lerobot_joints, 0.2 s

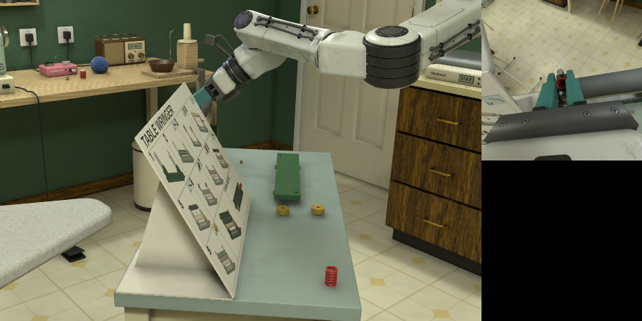R joints -84 76 88 102 -36 -60 125, 875 323 196, 69 36 -62, 46 -89 0, 19. Torso joints 449. Base. Camera 76 1376 517, 50 -80 -32, -84 -53 2
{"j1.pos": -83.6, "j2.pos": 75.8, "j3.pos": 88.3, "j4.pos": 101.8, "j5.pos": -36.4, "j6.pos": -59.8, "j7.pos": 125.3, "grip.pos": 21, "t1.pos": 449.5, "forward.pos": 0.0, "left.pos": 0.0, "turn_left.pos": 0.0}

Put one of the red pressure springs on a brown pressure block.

{"j1.pos": -83.7, "j2.pos": 75.5, "j3.pos": 88.5, "j4.pos": 101.6, "j5.pos": -36.2, "j6.pos": -59.5, "j7.pos": 125.3, "grip.pos": 34, "t1.pos": 449.5, "forward.pos": 0.0, "left.pos": -0.1, "turn_left.pos": 0.0}
